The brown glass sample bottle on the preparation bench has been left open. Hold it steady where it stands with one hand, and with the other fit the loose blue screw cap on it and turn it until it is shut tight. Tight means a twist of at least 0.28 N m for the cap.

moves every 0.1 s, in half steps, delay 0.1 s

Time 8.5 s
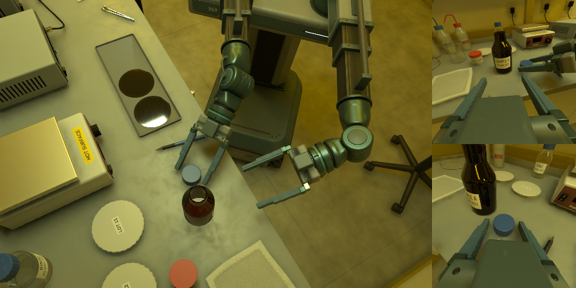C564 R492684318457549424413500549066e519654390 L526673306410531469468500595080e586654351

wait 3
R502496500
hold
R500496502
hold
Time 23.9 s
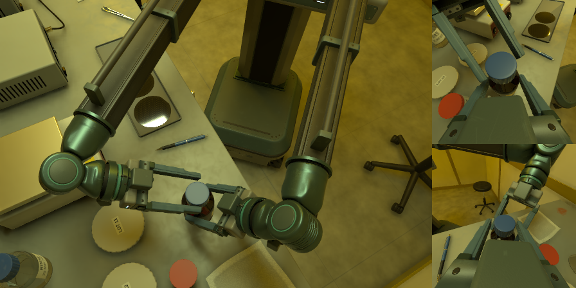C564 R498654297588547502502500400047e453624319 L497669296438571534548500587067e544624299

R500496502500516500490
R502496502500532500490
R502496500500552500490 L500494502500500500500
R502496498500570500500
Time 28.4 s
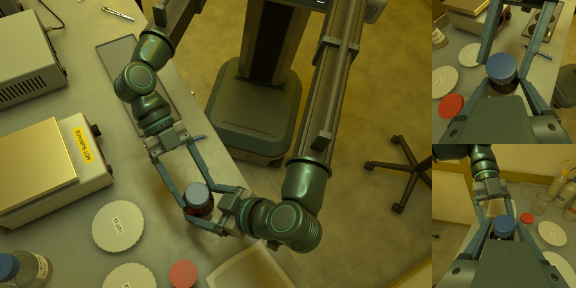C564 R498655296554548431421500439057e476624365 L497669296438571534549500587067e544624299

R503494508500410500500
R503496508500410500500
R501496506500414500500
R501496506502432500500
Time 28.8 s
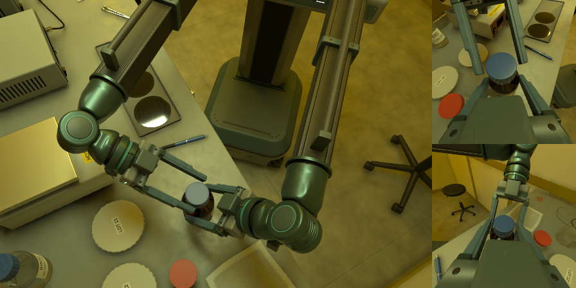C564 R498654297585547477475499403057e456624338 L497669296438571534549500587067e544624299

R503496506502456500500
R503496504500478500500
hold
R502496502
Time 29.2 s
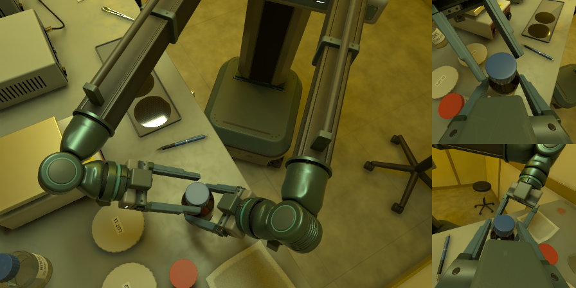C564 R498654297588547502503499400057e452624319 L497669296438571534549500587067e544624299

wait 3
R502496502
hold
R502496502
hold
hold
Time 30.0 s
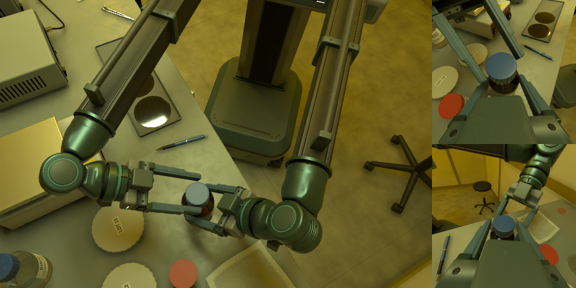C564 R498654297588548502503500400057e453624319 L497669296438571534549500587067e544624299

R500496502500500500460
R500496502500502500460
R500494502500502500460
R502494502500504500500
R502494500500518500490
R502494500500536500490
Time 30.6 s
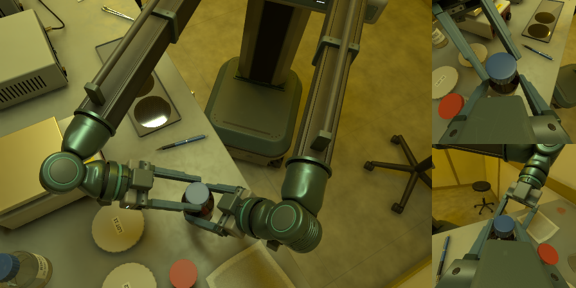C564 R498654297588548501501500400046e453624319 L497669296438571534549500587067e544624299

R502496500500556500490
R502496498500570500500
R502496498500576500500
R502496498502578500500
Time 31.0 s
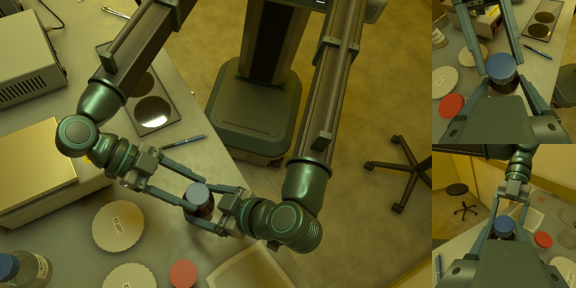C564 R498654296579548462457500410045e461624346 L497669296439571534549500587067e544624299

R500496498502580500500
R500496498500580500500
R500498498502578500500
R500498498502576500500
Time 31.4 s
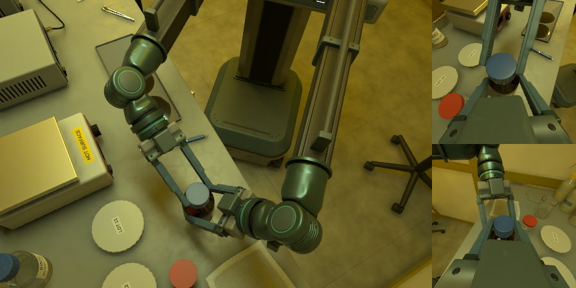C564 R498654296545548424414499449045e481624368 L497669296439571535549500587067e544624299

R500498498502566500500
R500498498502556500500
R500500500502550498500
R500500500502546498500
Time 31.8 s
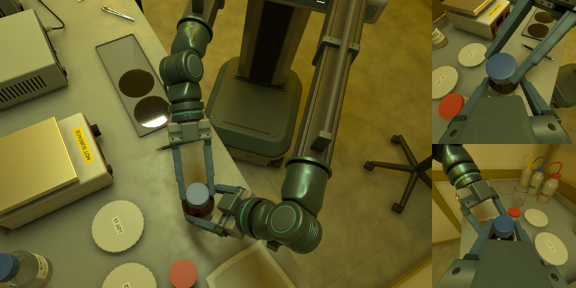C564 R497654296505548412400499494045e501624375 L497669296439571535549500587067e544624299

R500500500502544500500
R500500500502544500500
R500500500502548498500
R498500500502554498500
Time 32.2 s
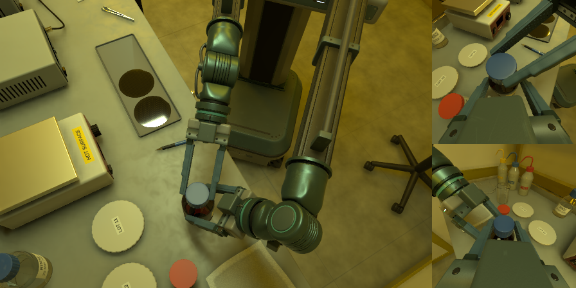C564 R497654296476547415404499527045e516624373 L497669296439571535549500587067e544624299

R498500502502558498500
R498498502500550500500
R500498502500536500500
R500498502500520498500
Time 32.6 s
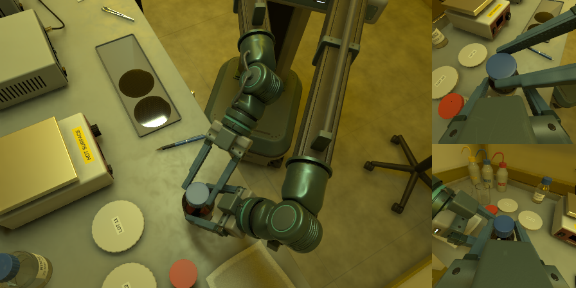C564 R496654296447547430420500560045e530624364 L497669296438571534549500587067e544624299

hold
hold
R500498502500500498511
hold
hold
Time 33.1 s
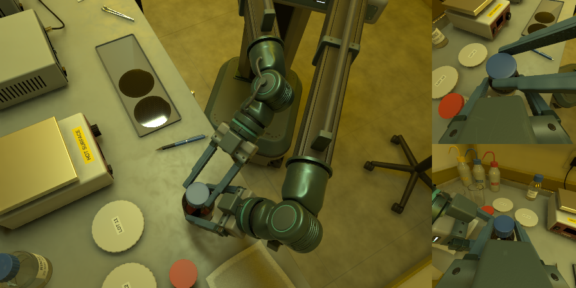C564 R496654296443547433424500565045e531624363 L497669296439571534549500587067e544624299

R500498500500496500500
R500498500500478500500
R500498500500460500500
R502496502500452498500
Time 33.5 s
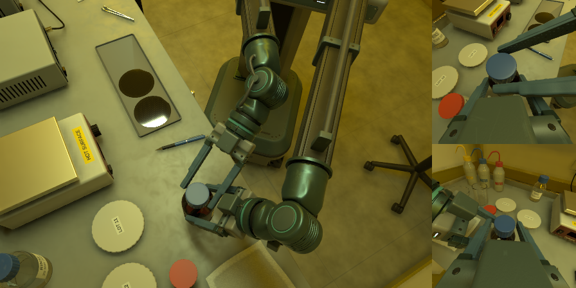C564 R496654296450548428417500556056e528624365 L497669296438571534549500587067e544624299

R502496502500450498500
R502496502500452500500
R502494502500452500500
R504494501500452500500
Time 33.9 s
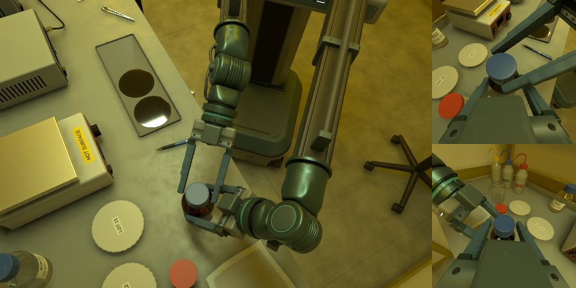C564 R497655296479548415403500524056e514624373 L497669296438571534549500587067e544624299

R502494502500454500500
R504494501500454500500
R506494501500448500500
R506494501498436500500
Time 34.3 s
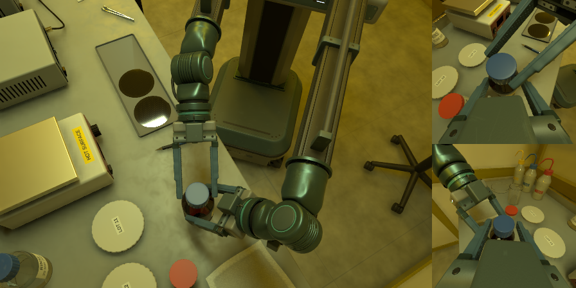C564 R497655296509548413400500490056e499624375 L497669296438571534549500587067e544624299

R506492501498426500500
R507492503498418500500
R507492505498412500500
R505494505498410500500
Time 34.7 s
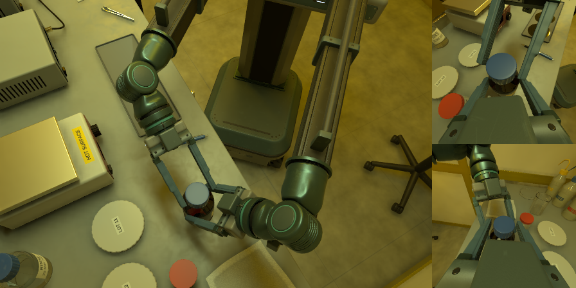C564 R498654296553548430420500440056e477624365 L497669296438571534549500587067e544624299

R503494506500410500500
R503496508500410500500
R501496508500412500500
R501496506500430500500
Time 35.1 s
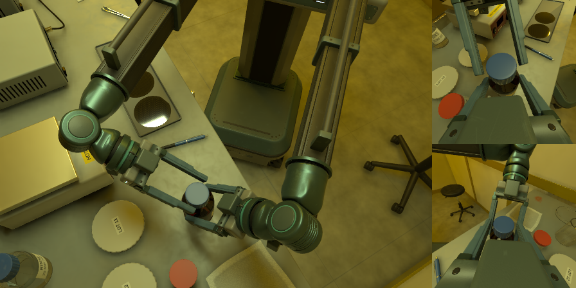C564 R498654297585547476474499404056e457624338 L497669296438571534549500587067e544624299

R503496504502454502500
R503496504502478502500
R502496502500492502500
hold
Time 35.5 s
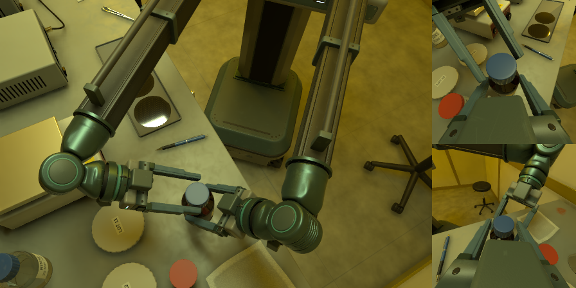C564 R498654297588547502502500400056e453624319 L497669296438571534549500587067e544624299

R502496502
R502496502500500500460
R500494502500502500460
R500494502500502500460
R500496502500502500460
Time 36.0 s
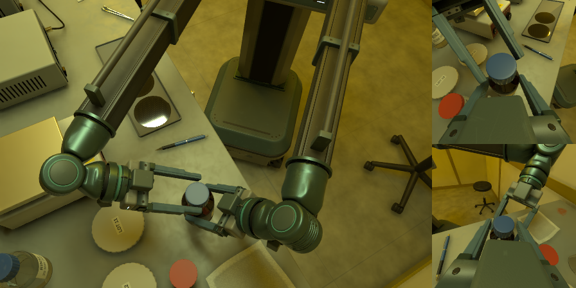C564 R498654297588547502503500400052e453624319 L497669296438571534549500587067e544624299

R502496502500504500490
R502496502500516500490
R502496500500532500490
R502496500500552500500
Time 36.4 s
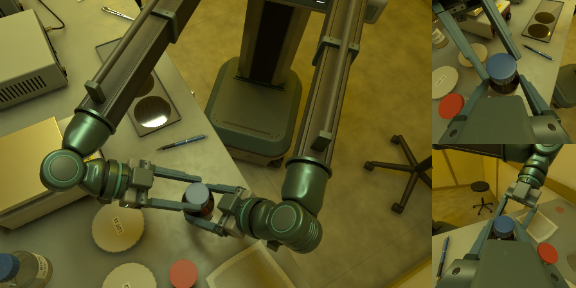C564 R498654297588547497497500400045e453624321 L497669296438571535549500587067e544624299

R502496500500566500500
R502496498500572500500
R502496498502572500500
R502496498502572500500
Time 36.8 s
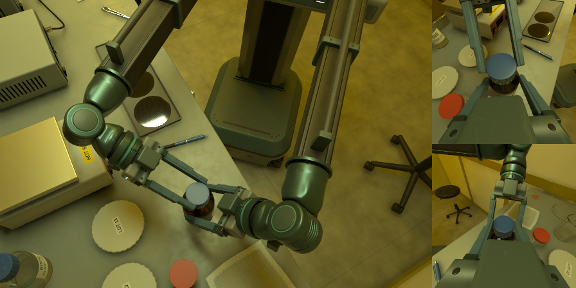C564 R498654296575548454448500414045e463624350 L497669296439571534549500587067e544624299

R500496498500572500500
R500496498500572500500
R500498498502572500500
R500498498502570500500
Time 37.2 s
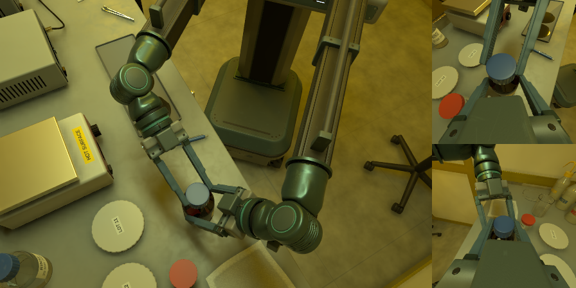C564 R497654296546548425415500447045e477624366 L497669296439571534549500587067e544624299

R498500498502566500500
R498500498502558500500
R500500500502550500500
R500500500502546500500
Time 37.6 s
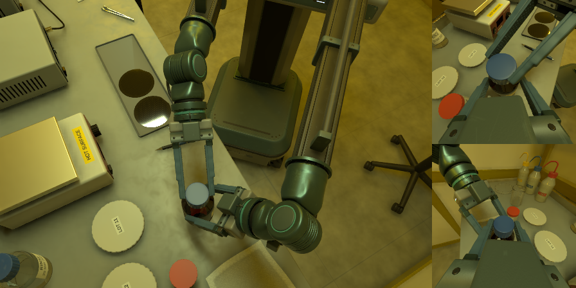C564 R497654296506547412400500493045e498624375 L497669296439571534549500587067e544624299

R500500500502544500500
R500500500502544500500
R498500500502546500500
R498500500502550498500
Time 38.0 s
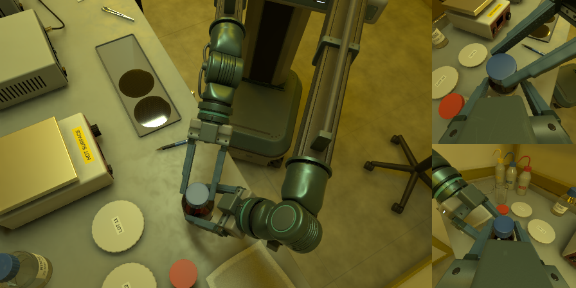C564 R497654296477547415404500526045e513624374 L497669296439571534549500587067e544624299

R498500500502552498500
R498500500502546498500
R498498500500536498500
R496498503500524498500
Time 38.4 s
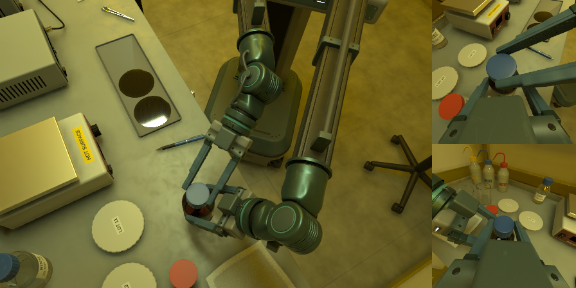C564 R496654296450547427417499556045e527624366 L497669296439571535550500587067e544624298

hold
R498498500500508498500
hold
hold
